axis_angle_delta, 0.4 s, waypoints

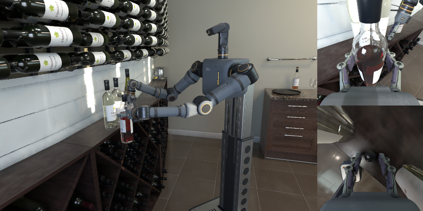R 585 -420 1100, 26 -1 -96, -4 -100 0, 50. L 681 -136 1191, 17 -95 -26, -98 -18 1, 72. Camera 1025 1054 1568, -42 -87 -26, -90 44 -4

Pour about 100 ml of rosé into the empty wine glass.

right position: -1.1 4.6 5.0; rotation: 0.36 -0.72 0.59 19.2
left position: -0.1 0.0 0.3; rotation: -0.77 -0.64 -0.01 0.2; gripper: 6.2
